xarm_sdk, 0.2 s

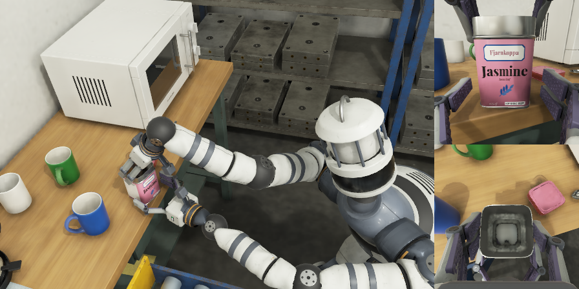R 590 -373 111, 27 -50 -82, -88 -47 0, 73. L 575 -351 31, 47 -88 5, -88 -47 0, 100. Camera 693 487 920, -28 -69 -67, -89 44 -8
right.set_servo_cartesian([589.9, -373.1, 111.1, -179.7, -34.9, -62.2])
right.set_gripper_position(519)
left.set_servo_cartesian([575.2, -350.9, 30.7, -0.7, -87.1, 118.7])
left.set_gripper_position(711)

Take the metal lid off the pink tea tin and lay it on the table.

right.set_servo_cartesian([590.9, -374.5, 110.9, -179.7, -34.9, -62.0])
right.set_gripper_position(407)
left.set_servo_cartesian([575.1, -349.2, 31.0, 0.4, -87.4, 117.6])
